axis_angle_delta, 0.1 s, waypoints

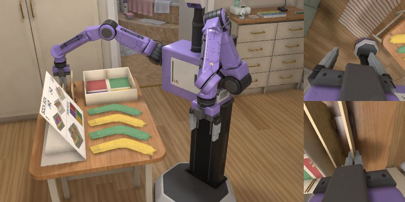R 411 -698 67, 0 0 -100, 84 -54 0, 9. L 412 325 220, 0 0 -100, 0 -100 0, 94. Base. Camera 1264 917 917, -61 -62 -48, -71 71 -1

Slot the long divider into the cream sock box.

right position: 0.0 0.0 3.4; rotation: 0.10 0.99 0.01 0.4; gripper: 0.0
left position: 0.1 -0.1 0.0
